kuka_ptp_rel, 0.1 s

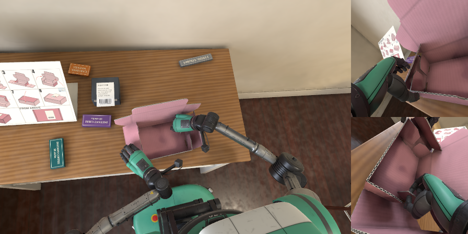R joints 38 30 -54 97 49 -60 -37, 473 -34 34, 25 -14 -96, 19 98 -9, 0, tips 19 36 105, 20 51 105, 6 46 60, -10 43 56, -22 42 51. L joints 22 48 -66 131 -24 -101 96, 379 184 87, 34 17 -93, -79 -48 -38, 76, tips 14 -1 124, 20 -92 125, 4 -92 125, -12 -93 122, -28 -93 108. Torso joints 301. Base. Camera 203 191 1105, 28 -19 -94, -23 -97 13

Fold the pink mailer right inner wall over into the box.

L: PTP_REL {A1 0.99, A2 0.92, A3 -0.49, A4 0.32, A5 0.86, A6 2.16, A7 -3.14}
L: GRIP(74.7)
L: SET_thumb({thumb_x 0.8, thumb_y -1.0, thumb_z 0.8})
L: SET_index({index_x 0.6, index_y -0.5, index_z 0.9})
